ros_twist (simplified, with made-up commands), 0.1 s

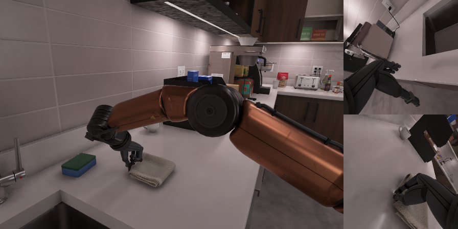R 370 -667 14, 0 0 -100, -75 -66 0, 0, tips 11 34 104, 14 43 105, 5 37 56, -8 34 51. L 537 51 121, 0 0 -100, -100 0 0, 81, tips 13 10 103, 18 -89 104, 3 -89 105, -11 -90 102. Camera 417 -61 372, -28 -92 -28, -96 28 3

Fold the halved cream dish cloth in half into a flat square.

right_twist: {linear: {x: -0.005, y: 0.008, z: 0.051}, angular: {x: 0.00, y: 0.00, z: 0.00}}
right_gripper: {position: 0.000}
right_thumb: {thumb_x: 0.000, thumb_y: 0.000, thumb_z: 0.000}
right_index: {index_x: 0.000, index_y: 0.000, index_z: 0.000}
right_middle: {middle_x: 0.000, middle_y: 0.000, middle_z: 0.000}
right_ring: {ring_x: 0.000, ring_y: 0.000, ring_z: 0.000}
left_twist: {linear: {x: 0.000, y: 0.000, z: 0.000}, angular: {x: 0.00, y: 0.00, z: 0.00}}
left_gripper: {position: 0.081}
left_thumb: {thumb_x: 0.000, thumb_y: 0.000, thumb_z: 0.000}
left_index: {index_x: 0.000, index_y: 0.000, index_z: 0.000}
left_middle: {middle_x: 0.000, middle_y: 0.000, middle_z: 0.000}
left_ring: {ring_x: 0.000, ring_y: 0.000, ring_z: 0.000}
